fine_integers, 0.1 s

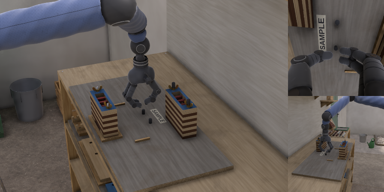R 791 -78 61, 1 0 -100, -100 2 -1, 16, tips 0 -20 159, 15 18 160, -15 19 161. Base. Camera 200 -1721 1025, 30 83 -47, 93 -36 -3
79103,-7757,6115,-21955,22360,-47,1615,0,-2006,15865,1517,1805,16004,-1517,1913,16065,0,0,0

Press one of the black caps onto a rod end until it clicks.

79074,-7716,5646,-21933,22344,-70,1576,0,-1998,15866,1517,1792,15953,-1517,1918,16097,-3,1,-2
